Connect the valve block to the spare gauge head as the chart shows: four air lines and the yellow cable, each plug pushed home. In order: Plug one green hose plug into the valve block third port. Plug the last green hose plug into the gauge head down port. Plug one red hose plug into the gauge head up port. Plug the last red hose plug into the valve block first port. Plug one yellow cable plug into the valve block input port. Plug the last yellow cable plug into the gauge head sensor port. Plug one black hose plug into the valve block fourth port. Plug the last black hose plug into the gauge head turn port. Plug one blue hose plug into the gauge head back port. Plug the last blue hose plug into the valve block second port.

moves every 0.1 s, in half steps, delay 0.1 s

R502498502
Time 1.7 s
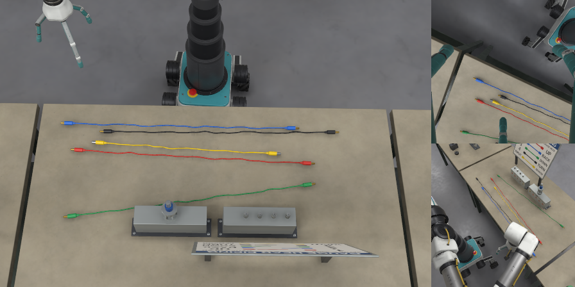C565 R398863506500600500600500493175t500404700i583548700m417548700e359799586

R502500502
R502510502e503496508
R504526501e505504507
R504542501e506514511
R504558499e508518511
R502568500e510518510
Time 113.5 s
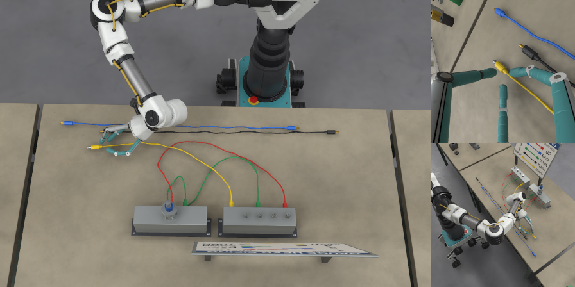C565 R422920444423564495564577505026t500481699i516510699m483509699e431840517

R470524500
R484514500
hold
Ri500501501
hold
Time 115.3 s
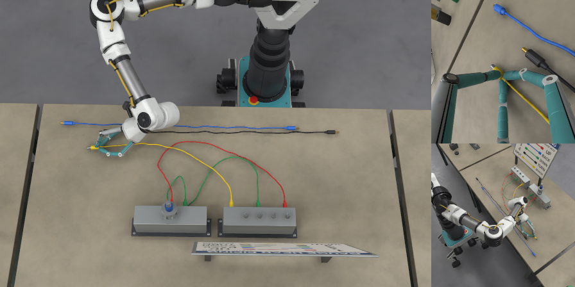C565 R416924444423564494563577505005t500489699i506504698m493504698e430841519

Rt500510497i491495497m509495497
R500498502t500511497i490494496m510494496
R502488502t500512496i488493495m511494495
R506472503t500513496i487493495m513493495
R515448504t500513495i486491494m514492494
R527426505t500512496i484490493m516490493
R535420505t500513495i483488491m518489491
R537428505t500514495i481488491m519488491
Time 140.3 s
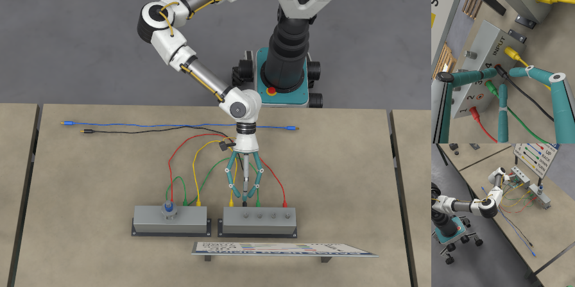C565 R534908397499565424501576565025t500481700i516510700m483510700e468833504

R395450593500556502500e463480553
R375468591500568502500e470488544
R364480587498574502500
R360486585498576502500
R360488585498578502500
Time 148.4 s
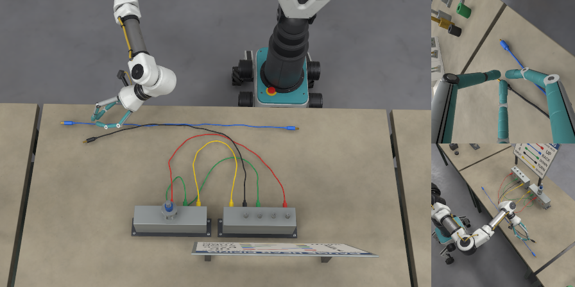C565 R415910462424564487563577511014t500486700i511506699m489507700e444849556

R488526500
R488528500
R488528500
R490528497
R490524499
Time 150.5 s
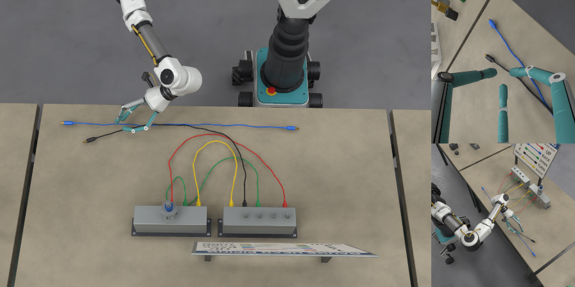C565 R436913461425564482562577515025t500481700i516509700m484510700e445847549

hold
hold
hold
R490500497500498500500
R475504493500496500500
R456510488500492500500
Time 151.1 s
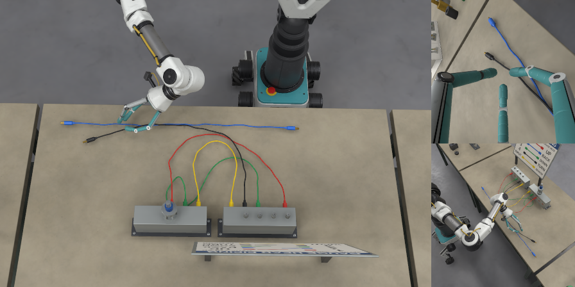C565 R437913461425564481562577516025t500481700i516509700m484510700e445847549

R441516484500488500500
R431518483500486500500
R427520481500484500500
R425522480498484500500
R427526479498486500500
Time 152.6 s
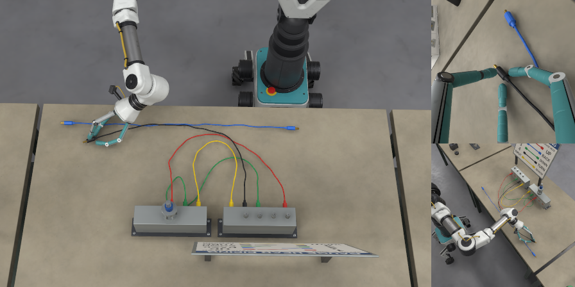C565 R411923452428564472559577523023t500481700i516508699m484508699e444850557

Rt500503500i498501501m502500501
R503502504t500506500i496499501m504499501
Ri495499500m505499500
R503504504t500506500i495498500m505498500
Rt500505500i495499500m505498500
R502502502t500504499i495499499m505499499
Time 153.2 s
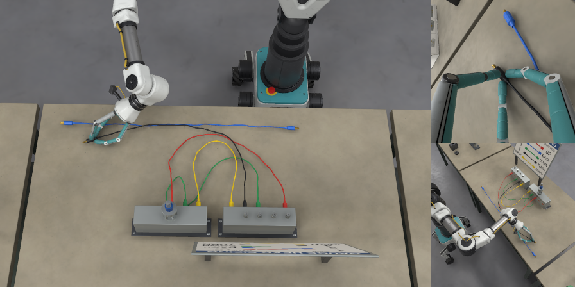C565 R411924452428564472559577523010t500489700i511505699m490505700e444851557

Rt500507497i491497497m509497497
Rm508497496
Rt500509497i491496497m508496497
Rt500509497i492495497m508495497
Rt500510497i491494497m510494497
Rt500511497i489494496m511493496
R500498502t500512496i488493495m512493495
R503488504t500513495i486492494m513492494
R507472505t500514495i485491493m515491493
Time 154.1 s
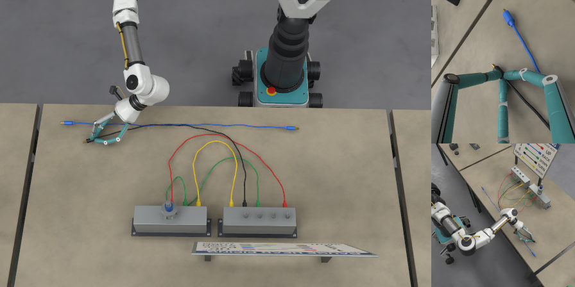C565 R412924452428564472559577523004t500490699i507504699m494504699e444851557

R515448508t500515494i484490492m516490492
R524426511t500515495i482489492m518489492
R532420514t500516494i481488491m519488491
R534428514
R528448510
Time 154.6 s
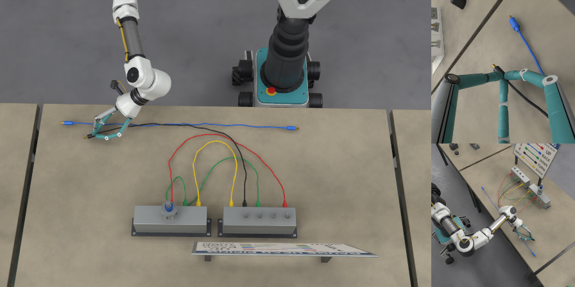C565 R414916453429564472560577523003t500493698i507505699m494505699e443850559

hold
hold
R504492503
hold
hold
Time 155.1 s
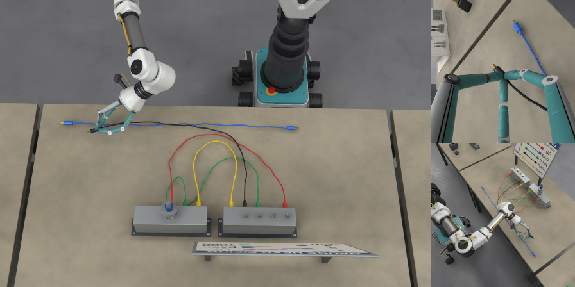C565 R417910455428564472560577523003t500493698i507505699m494505699e443850560

hold
hold
R522490483500494502500
R541484462500484502500
R567478441500464500500
R583476428502446500500
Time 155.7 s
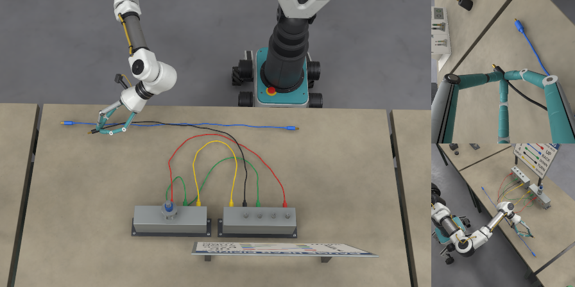C565 R418909454429564471559577524003t500493698i507505699m494505699e444850559

R593478425502432500500
R599480422500424500500
R603486422500420500500
R605490424500418498500
R605494422500418498500
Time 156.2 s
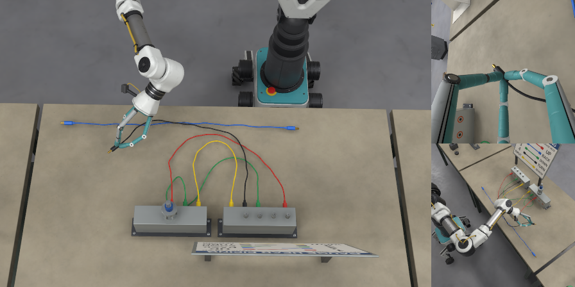C565 R437906437446564445544577547003t500493698i507505699m494505699e443850559

R602498418500418498500
R597504412500418498500
R588510406498420498500
R575520393498434498500e508490426
R562528387496450499500e516484405
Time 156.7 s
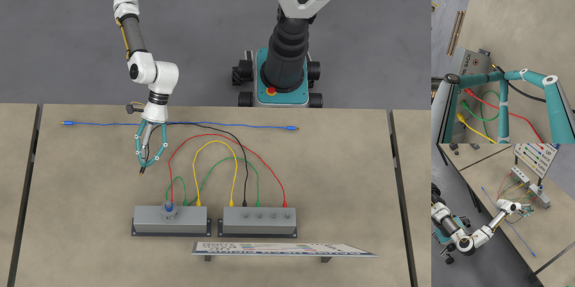C565 R458907419482566427515575564003t500493698i507505699m494505699e444850557

R543530395496470501500
R525528418
R514518450498494500500
hold
hold
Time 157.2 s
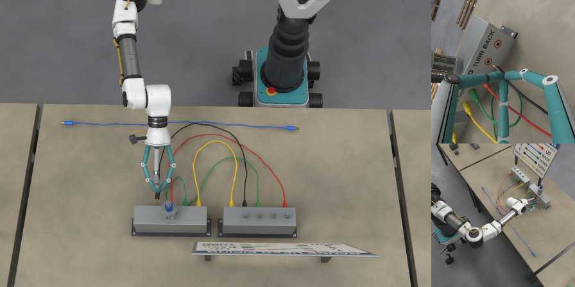C565 R467913401498565424501576565003t500493698i507505699m494505699e447847541

R504500499
hold
hold
hold
R504496497
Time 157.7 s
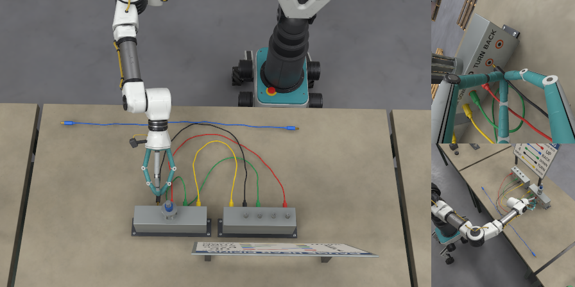C565 R467913400499565424501576565003t500493698i507505699m494505699e447847540

R503494494
R505494491498498500500
R505494489
R505496489
R502496488
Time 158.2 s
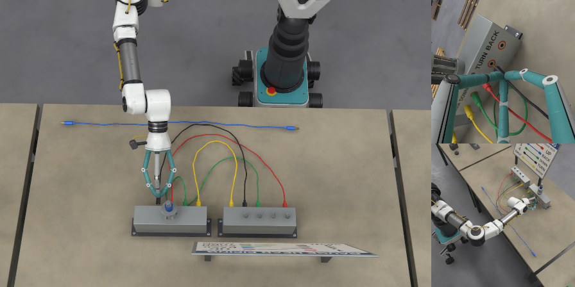C565 R467913398499565424500576565003t500493698i507505699m494505699e447847539

R502496488
R502494488
R504492487
R504492485
R506492483
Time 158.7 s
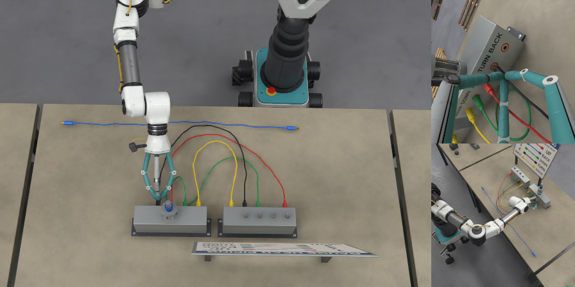C565 R467913396499565424500576565003t500494697i507506699m494506699e448847537

R506490481
R506492481
R506490481
R505490477t500510497i482486491m518486491
R505490477
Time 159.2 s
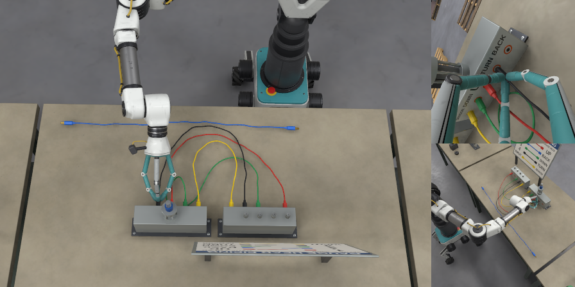C565 R467912394499565424500576565003t500497696i507509699m494509700e449846534

R505490477
Ri483485491m517485491
R505494491t500506498i485485493m515485493
R505496495t500504498i487486493m513486493
R504498501t500504499i487486494
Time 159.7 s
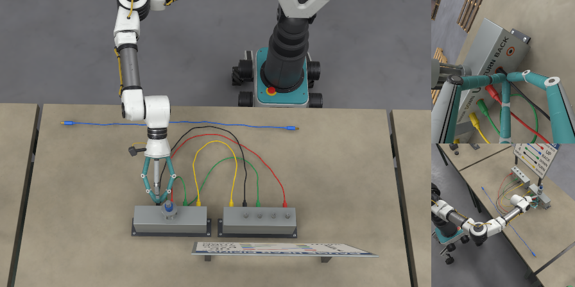C565 R467912392499565424500576565004t500499696i507510699m494510700e449846533

R505500505t500504499m512486494
R503500508t500506498i485486493m515486493
R504502512m514486493
R504502512t500507498i486488494m513488494
R504502512t500507498i487489494
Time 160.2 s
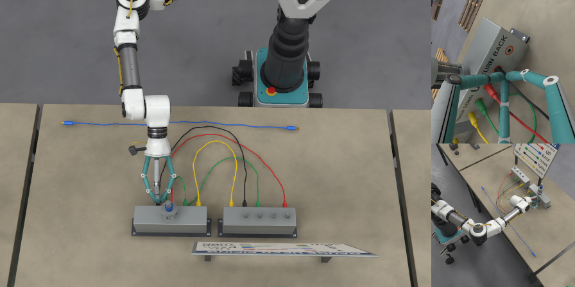C565 R467912393499565424500576565003t500496697i507507700m494507700e449847534

Rm512490494
Rt500507498i489492495m511492495
Rt500506499i492494496m508494496
Rt500504499i493495497m506495497
Ri495497498m505497498
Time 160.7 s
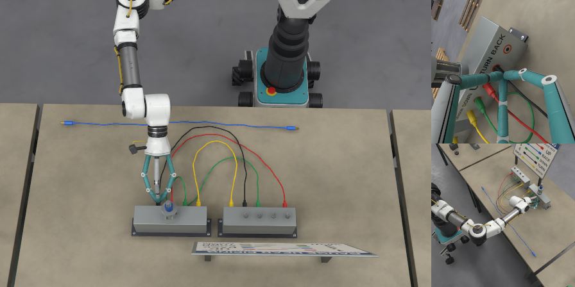C565 R467913394499564423500577564001t500494699i506503699m494503699e448847535

Rt500503499i496498499m503498499
Rt500501499i498499499m501500499
Rt500495500i504503500m496503500
Rt500490500i509506500m491506500
Rt500490501i510506501m490506501
Rt500493501
Rt500498500i502501500
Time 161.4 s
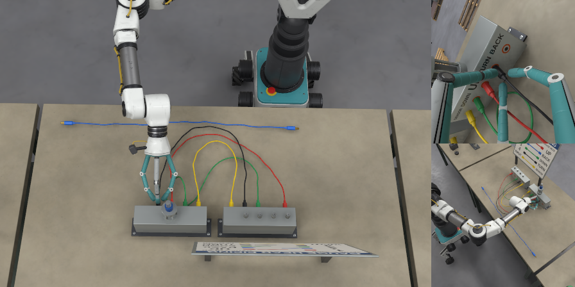C565 R467913394499564424500576564022t500482699i515509699m485508699e448847535

hold
R503494504
R502484512
R501468524
R494446547500510500500
R481430571500524500500
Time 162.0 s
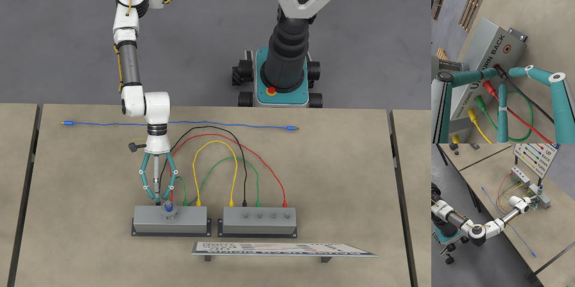C565 R467911396499564423500577564024t500482699i516509699m484509700e448847537

R467428587500540500500
R450440593502556500500
R434454594500568500500
R423468589500576502500
R417480590500578502500
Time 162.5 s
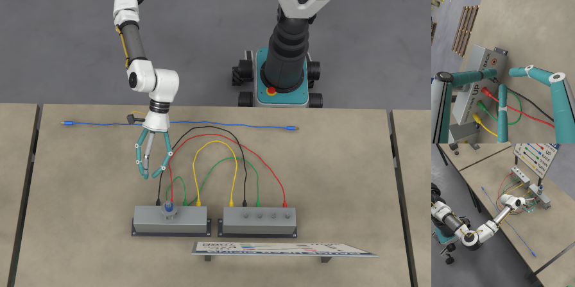C565 R458901412478565427519576562024t500482699i516509699m484509700e445846548

R417484588500580502500
R417490590500580502500
R419492591500580502500
R422496595500578502500e500490486
R424498597500578502500
